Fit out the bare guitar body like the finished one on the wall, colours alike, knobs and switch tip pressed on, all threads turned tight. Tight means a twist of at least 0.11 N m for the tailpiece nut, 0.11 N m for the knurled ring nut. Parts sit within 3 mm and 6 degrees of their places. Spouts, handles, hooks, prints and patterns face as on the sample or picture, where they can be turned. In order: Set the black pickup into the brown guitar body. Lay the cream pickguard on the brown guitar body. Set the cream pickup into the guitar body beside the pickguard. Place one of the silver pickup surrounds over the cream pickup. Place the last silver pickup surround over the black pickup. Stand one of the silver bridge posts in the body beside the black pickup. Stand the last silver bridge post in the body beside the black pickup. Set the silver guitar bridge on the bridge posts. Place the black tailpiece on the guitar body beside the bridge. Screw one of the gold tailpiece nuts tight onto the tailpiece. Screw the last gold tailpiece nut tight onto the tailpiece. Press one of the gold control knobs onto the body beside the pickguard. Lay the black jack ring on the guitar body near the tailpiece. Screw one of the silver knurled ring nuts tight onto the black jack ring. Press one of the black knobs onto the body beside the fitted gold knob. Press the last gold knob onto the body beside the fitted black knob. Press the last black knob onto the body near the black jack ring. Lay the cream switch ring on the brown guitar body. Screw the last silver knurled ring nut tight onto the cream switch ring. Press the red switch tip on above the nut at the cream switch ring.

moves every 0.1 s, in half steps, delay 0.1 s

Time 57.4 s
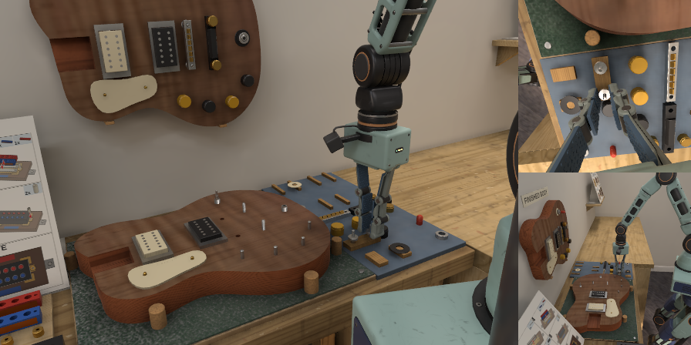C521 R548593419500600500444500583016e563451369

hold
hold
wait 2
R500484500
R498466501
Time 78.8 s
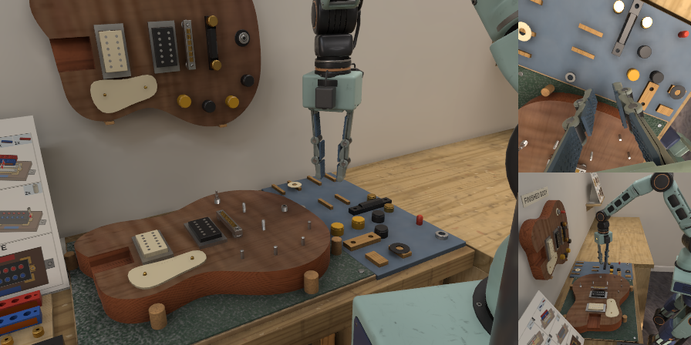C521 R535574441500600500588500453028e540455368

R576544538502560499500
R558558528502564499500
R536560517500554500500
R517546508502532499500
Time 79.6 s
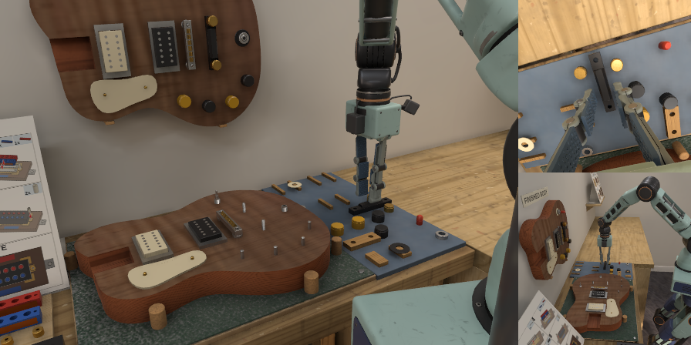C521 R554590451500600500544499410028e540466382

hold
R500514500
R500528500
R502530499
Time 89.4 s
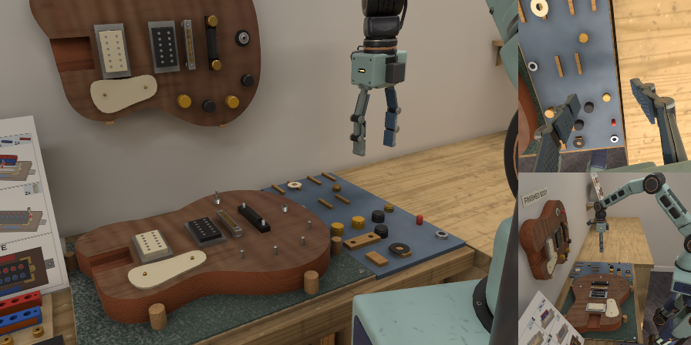C521 R559568461500600500583500556080e557461381

R494492506500500500460
R487482513500500500460
R467482530500500500460
R450490544500500500460
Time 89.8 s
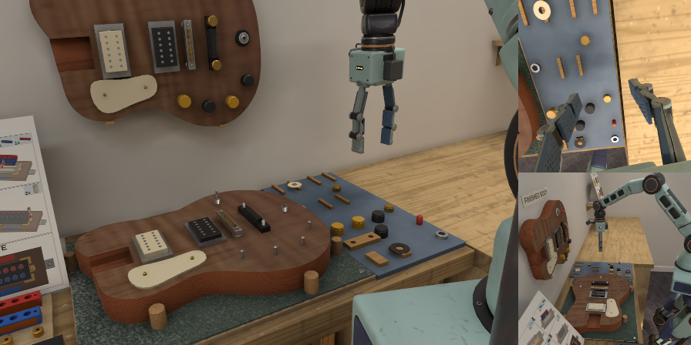C521 R558566462500600500583500556070e556461382

R441512552
R444534553
R458562541
R477580523
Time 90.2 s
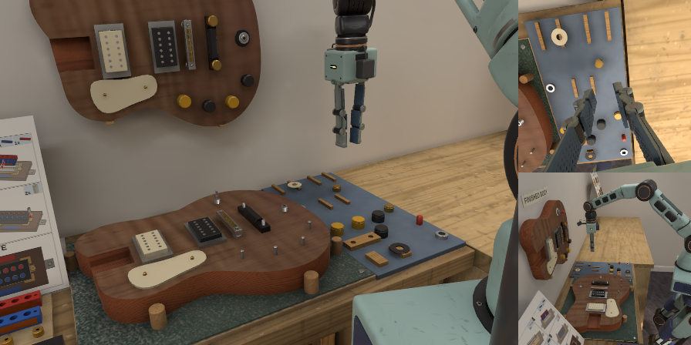C521 R546568473501600499583500556030e551471390

R488586511
R494578506
R498558501
R500536500
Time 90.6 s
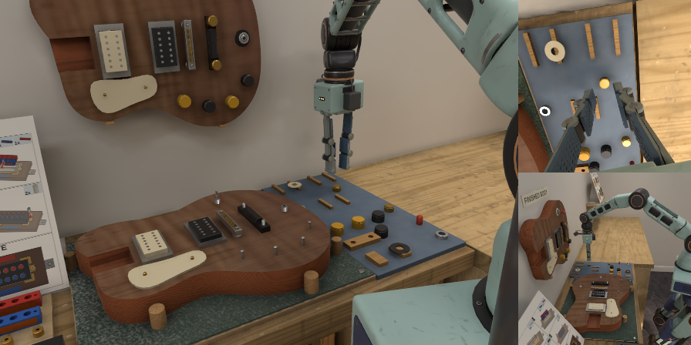C521 R542585476501600499583500556030e549480396

R500514500
hold
hold
R500500500
R500502500
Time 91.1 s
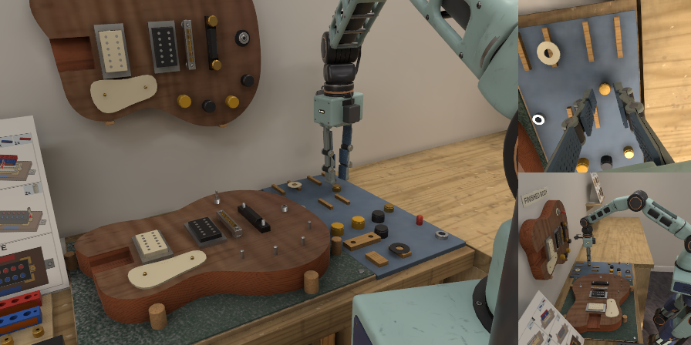C521 R542590476500600500583500556030e549482397

R500512500
R500520500
R500522500
R500516500
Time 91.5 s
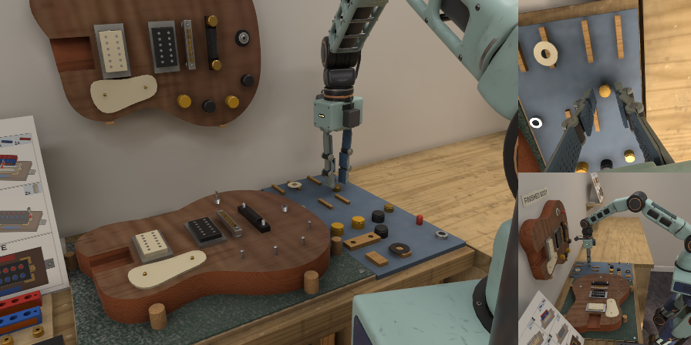C521 R542593476501600500583500556030e549483398

R500508500
hold
hold
R500500500500500500480
hold
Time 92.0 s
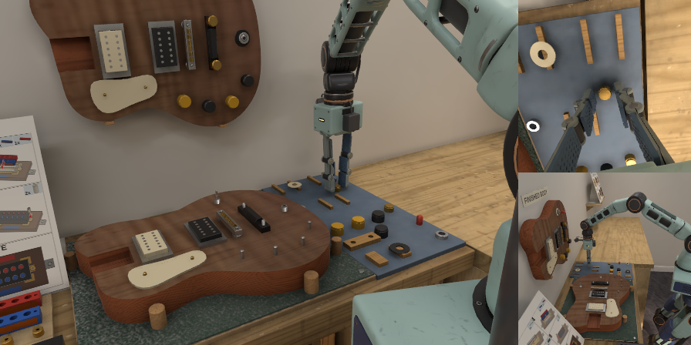C521 R542595476500600500583500556030e549484399

hold
hold
hold
hold
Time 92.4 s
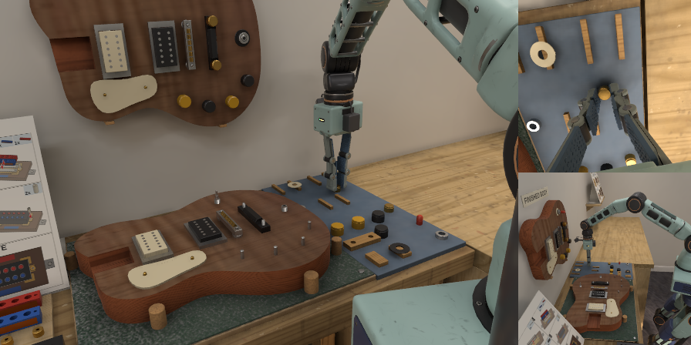C521 R542595476500600500583500556018e549484399

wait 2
R500486500
R500470500500496500500
R498444497500476500500
R493426490500454500500
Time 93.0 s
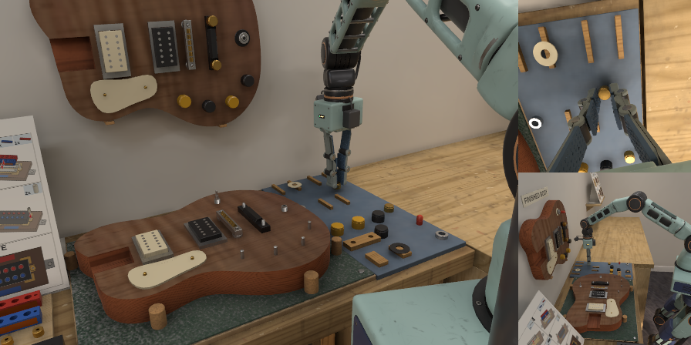C521 R542592476500600500582500557018e549483398

R484424477500440500500
R475434464500430500500
R463450445499426498500
R454468432499428498500
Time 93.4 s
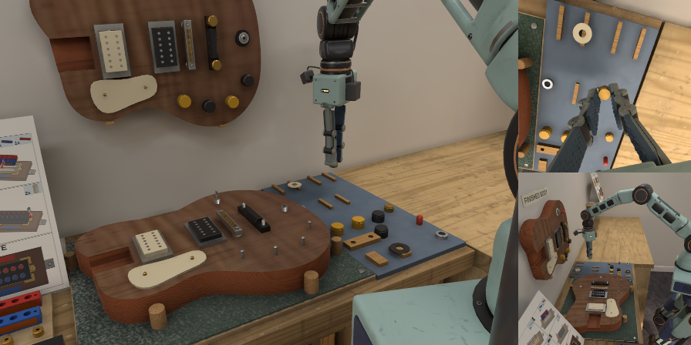C521 R539576471500600500550499586018e552472391

R446484421497430499500
R443494416498432501500
R442500414498432501500
R443500416499434498500
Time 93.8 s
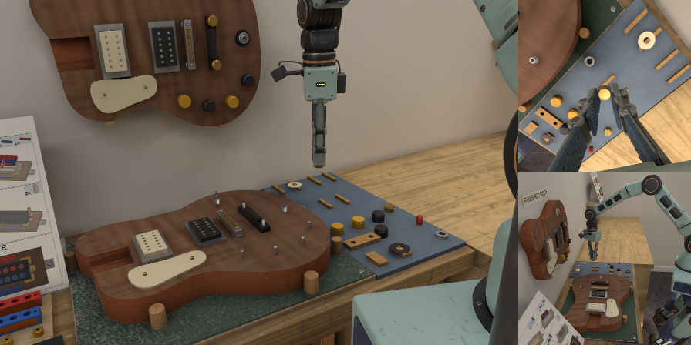C521 R528572455501600500499500600018e551461381

R444500417499436498500
R443500416498436501500
R443500416498444501500
R443502416498450501500
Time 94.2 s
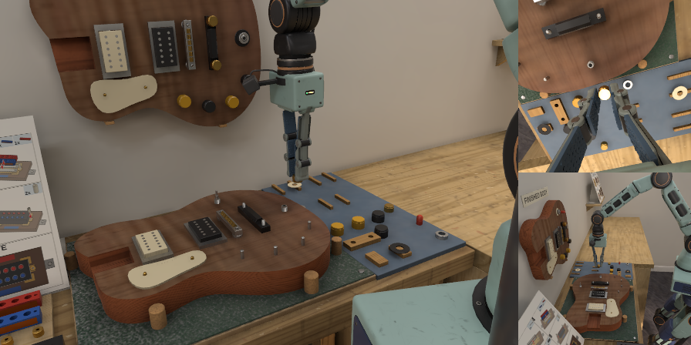C521 R515572436501600501451500587018e551454372

R442504414497448499500e484484465
R446506421499444498500
R460510440500442500500
R478512467498448501500
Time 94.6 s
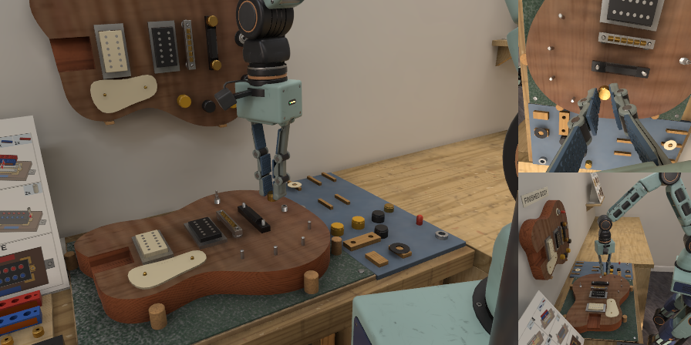C521 R503573418501600500420501560018e548450364

R491512487498468501500
R497514495498486501500
R499516498
R501514502
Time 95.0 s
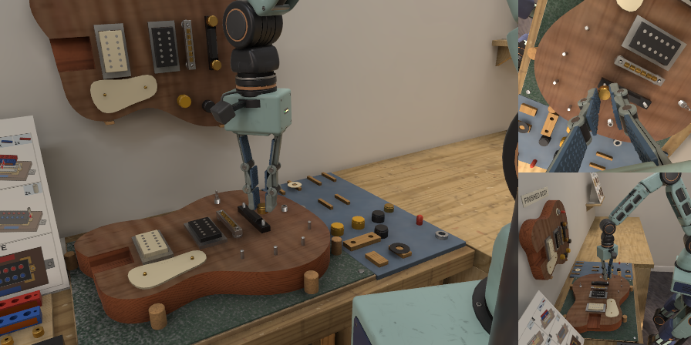C521 R500575413501600500407501537018e548450365

R501508502500500500500
hold
hold
R500502500
R498504501
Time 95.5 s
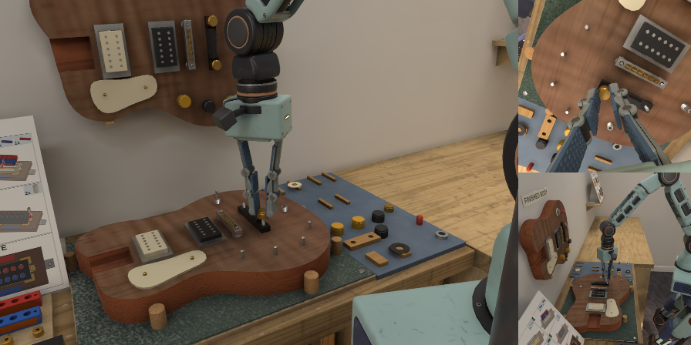C521 R500577413501600500407501537018e547451366

R498506501
R500508500
R502510499
R500508500
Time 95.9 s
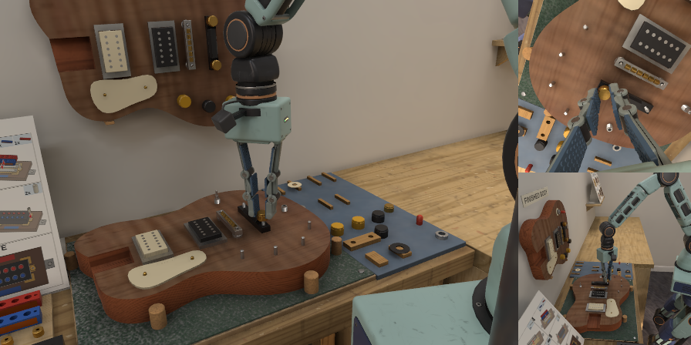C521 R499579414501600500407501537018e547452367

R500506500
R500504500
hold
hold
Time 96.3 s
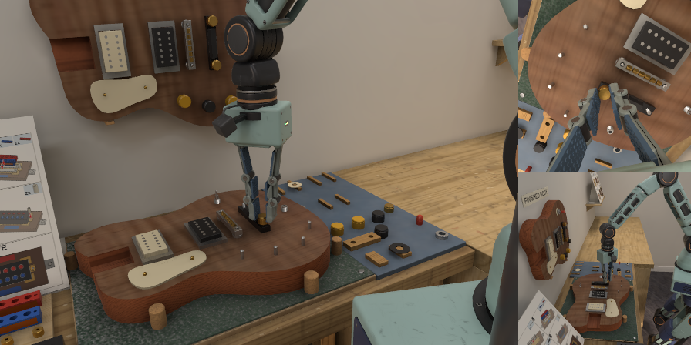C521 R500580413501600500407501537018e547452367

R500504500502542499500
R500504500502586499500
R500504500500604500500
R500504500500606500500
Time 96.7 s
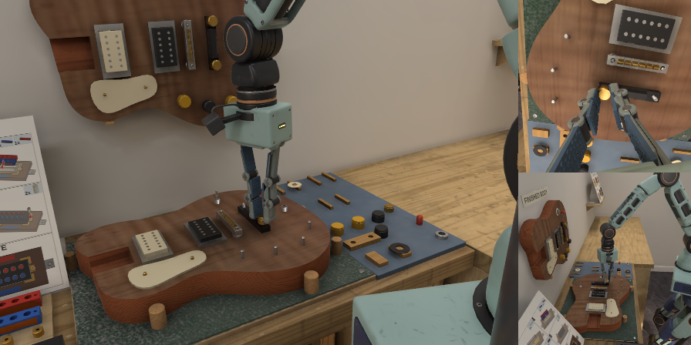C521 R500580413501600500429501571018e544452366

R500504500500602500500
R500504500500604500500
R500504500500606500500
R500504500500604500500
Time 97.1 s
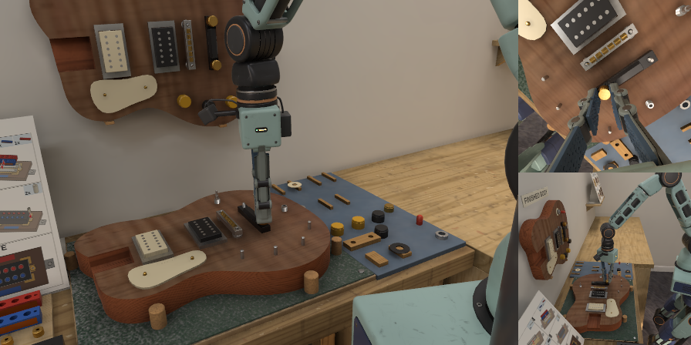C521 R500580413501600500500500600018e540451363

R500504500500604500500
R500504500502604499500
R500504500502604499500
R500504500500606500500
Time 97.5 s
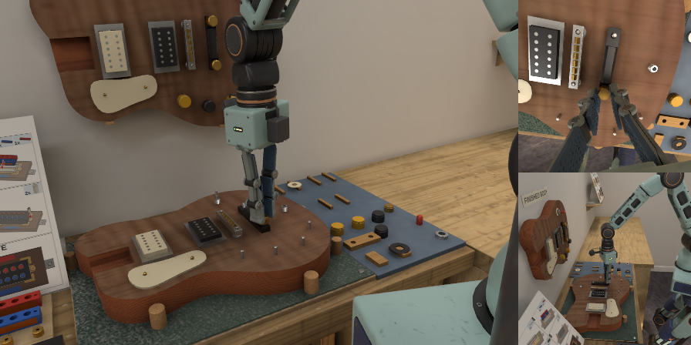C521 R499580413501600500570499571018e536451359

R500504500501604502500
R500504500501604502500
R500504500500604500500e469504482
R500504500500604500500
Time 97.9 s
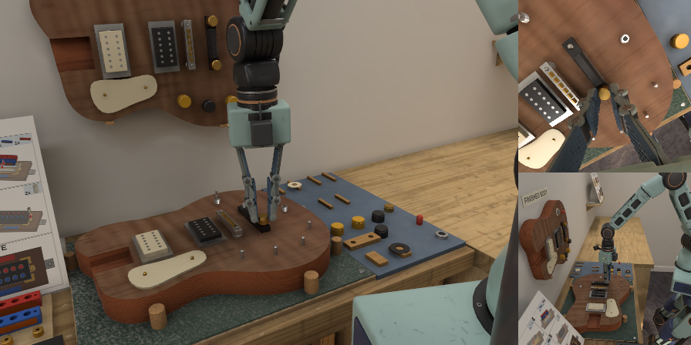C521 R499580413500600500600500501018e531451356

R500504500500604500500
R500504500500606500500
R500504500500604500500
R500504500500604500500
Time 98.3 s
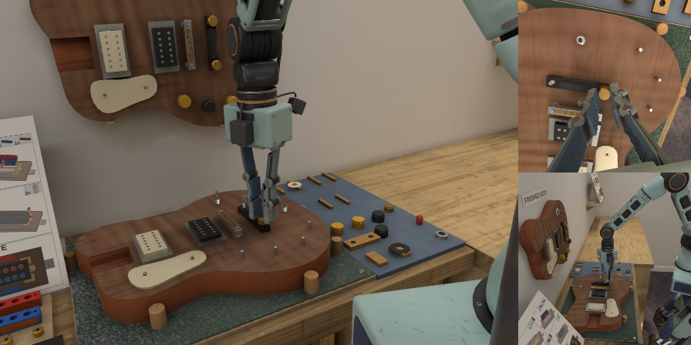C521 R499580413501600500572500431018e525452353

R500504500500606500500
R498504501500604500500
R498504501500606500500
R498504501502606499500
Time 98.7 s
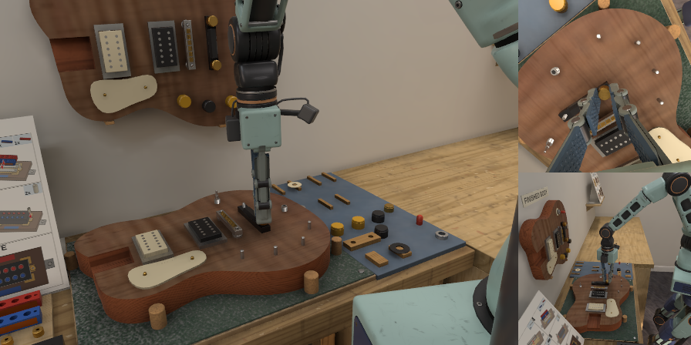C521 R499580413500600500502500400018e520454349

R500504500502606499500
R500504500500596500500
R500502500500560500500
R500502500500524500500
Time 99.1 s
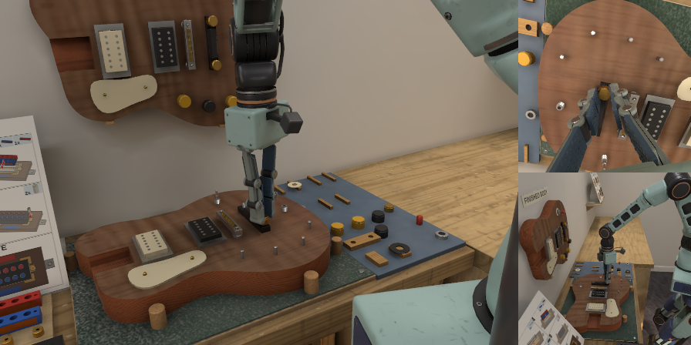C521 R499580413501600500436500423018e514456346

hold
hold
R498502501500500500510
R498502501500500500508
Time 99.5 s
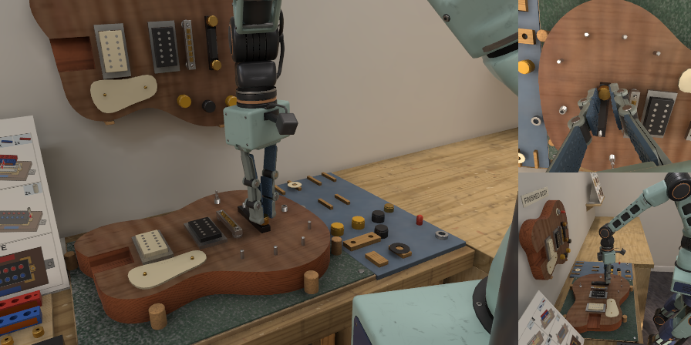C521 R499580413501600500432500426018e513456345

R500502500
hold
R500500500500492500500
R500500500500456500500
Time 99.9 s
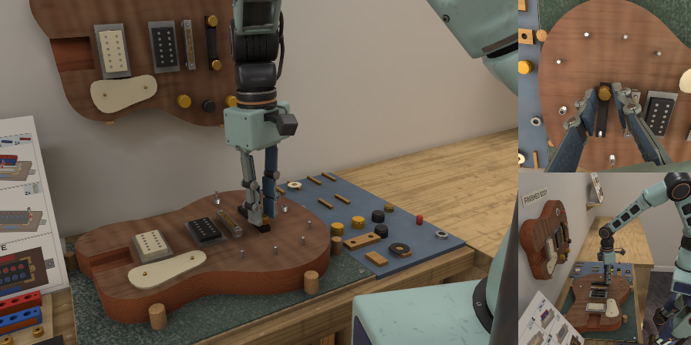C521 R499580413501600500433500426026e513457345

R500498500500418500500
R500498500500402500500
R500500500500398500500
R500500500500396500500e523492513
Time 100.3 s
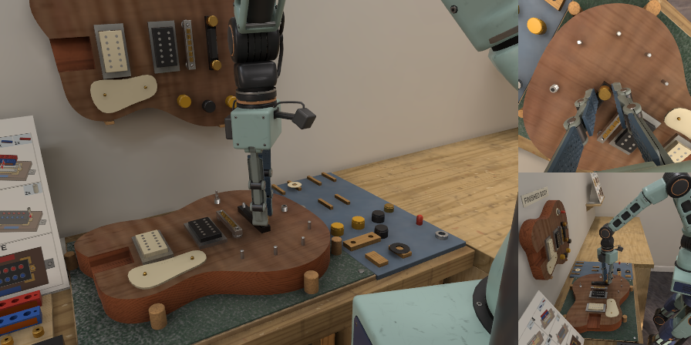C521 R499580413501600500487500401026e518455348

R502500499500398500500
R499498498500398500500
R500498500500398500500
R500500500499398498500
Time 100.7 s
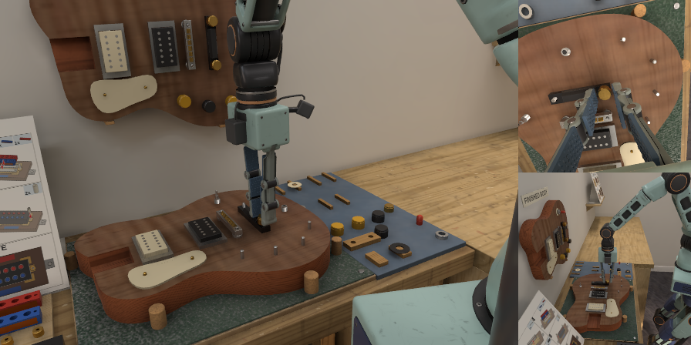C521 R499580413501600500560500420026e523453351

R500500500499396498500
R500500500500396500500
R500500500500400500500
R500500500500398500500
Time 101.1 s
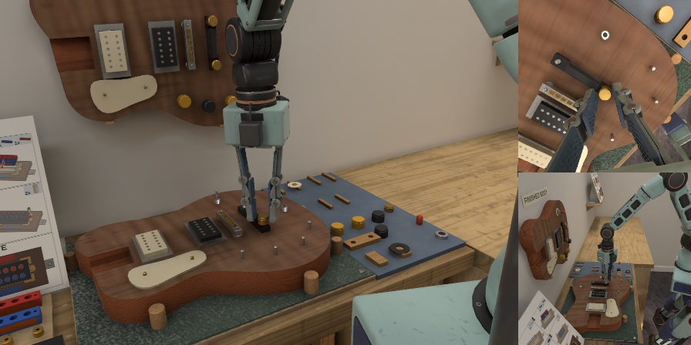C521 R499580413501600501599499485026e528451354

R500500500500396500500
R500500500499398498500
R500500500499398498500
R500502500497396499500
